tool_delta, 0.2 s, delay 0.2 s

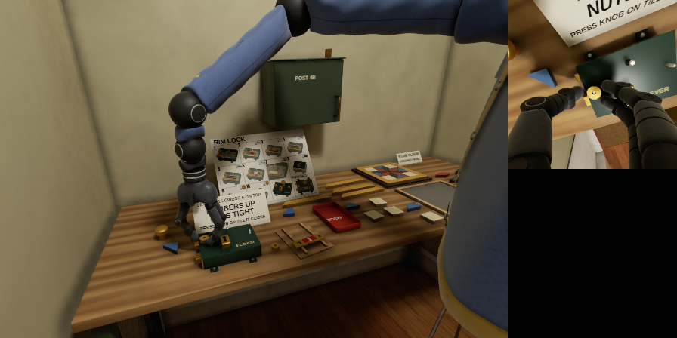R -169 419 623, 0 100 0, 99 0 -12, 30, tips 0 -27 176, 15 25 178, -15 26 178. Base. Camera 484, -2 34 94, 100 5 0

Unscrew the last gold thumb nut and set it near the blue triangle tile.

R502502501499500597499t500499500i500500500m500500500 B500500500
